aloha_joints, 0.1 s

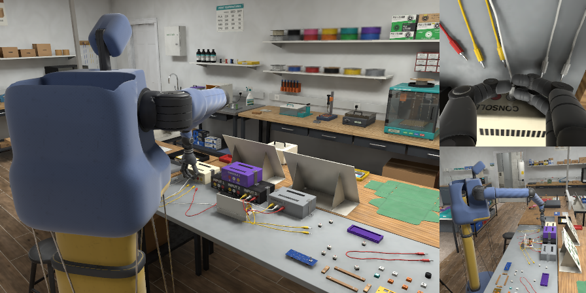R joints 88 8 -124 63 -57 10 90, 918 -34 32, 4 -2 -100, 51 86 0, 1, tips 0 -13 159, 15 7 159, -15 12 161. Torso joints 906. Base. Camera -1071 -642 890, 93 19 -30, 20 -98 -1
[1.530, 0.140, -2.170, 1.106, -1.001, 0.170, 1.574, 0.00, 0.000, -0.013, 0.159, 0.015, 0.007, 0.159, -0.015, 0.012, 0.161, 0.906, 0.000, 0.000, 0.000]

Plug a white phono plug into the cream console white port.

[1.530, 0.141, -2.170, 1.105, -1.001, 0.169, 1.574, 0.00, 0.000, -0.003, 0.153, 0.015, 0.001, 0.156, -0.015, 0.002, 0.156, 0.906, 0.000, 0.000, 0.000]
